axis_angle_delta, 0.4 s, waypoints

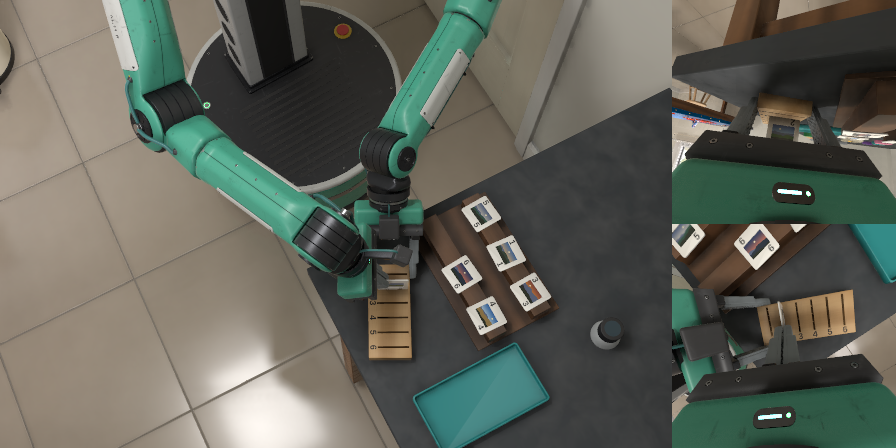R 711 -185 70, 20 32 -93, 85 -53 0, 1. L 690 -155 19, 61 -37 -70, 52 85 0, 70. Camera 1039 -405 1350, -33 15 -93, 52 85 -4

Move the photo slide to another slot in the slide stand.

right position: 0.0 0.0 -0.9; rotation: -0.77 -0.40 -0.49 0.1; gripper: 0.0
left position: 0.0 0.0 -0.1; rotation: 1.00 0.05 -0.04 0.1; gripper: 6.0
